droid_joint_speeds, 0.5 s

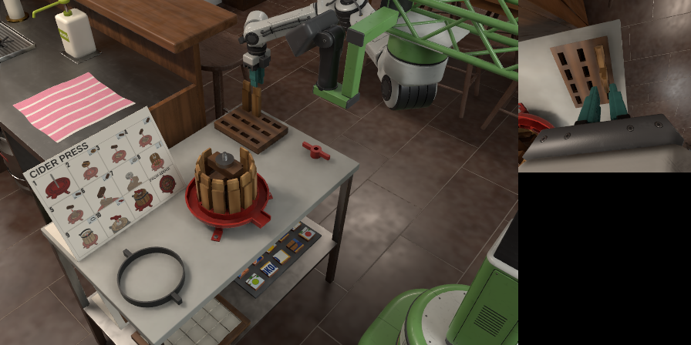R joints 39 96 -114 77 103 -68 -146, 950 -121 183, -1 0 -100, -1 -100 0, 20. Torso joints 438. Base. Camera -80 1005 1172, 49 -54 -69, -74 -67 0

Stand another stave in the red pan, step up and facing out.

[0.00, 0.00, 0.01, -0.02, 0.01, -0.01, 0.00, 0.79, 0.000, 0.000, 0.000, 0.000]
